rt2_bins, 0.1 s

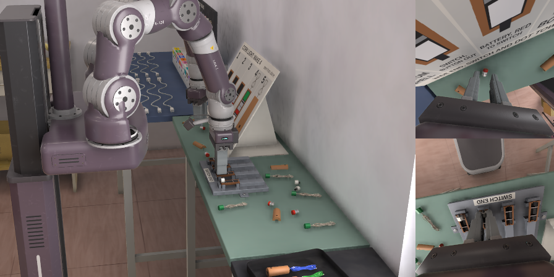R 354 -20 43, 1 0 -100, 0 100 0, 11. L 374 414 33, 4 0 -100, -57 -82 -2, 26. Base. Camera 34 -1517 722, 17 92 -36, 98 -18 0

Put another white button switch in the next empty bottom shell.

0 128 128 126 128 128 128 232 128 128 128 128 128 128 186 128 128 128
